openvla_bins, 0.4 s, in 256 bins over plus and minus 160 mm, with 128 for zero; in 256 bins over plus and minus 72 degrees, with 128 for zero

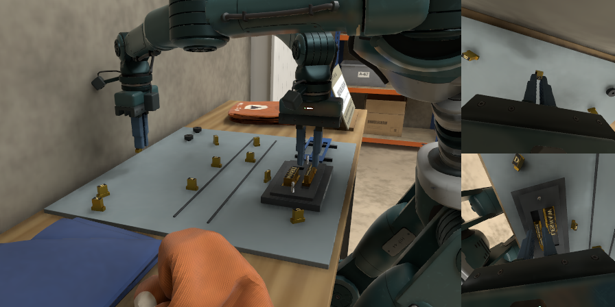R 151 11 781, 2 94 34, -94 -10 33, 17. L -202 -27 910, 0 94 34, 31 -33 89, 8. Base. Camera 355, -1 -94 -34

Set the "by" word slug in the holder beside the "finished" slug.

128 127 128 128 128 128 39 144 120 116 127 55 100 12 128 128 128
